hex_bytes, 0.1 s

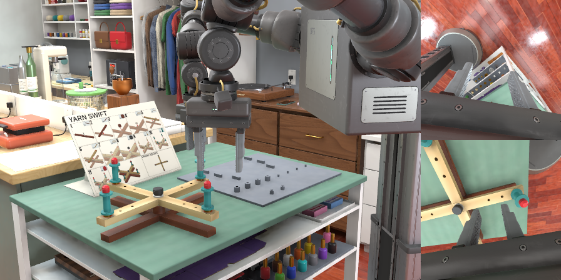R -47 363 1393, 0 100 -1, 75 0 -66, 34. L 14 264 885, 0 100 0, -99 0 16, 60. Base. Camera 600, 0 24 97, 100 1 0

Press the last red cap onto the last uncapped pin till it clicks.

8397817E4800800800AFE80080080080080080074C800800800
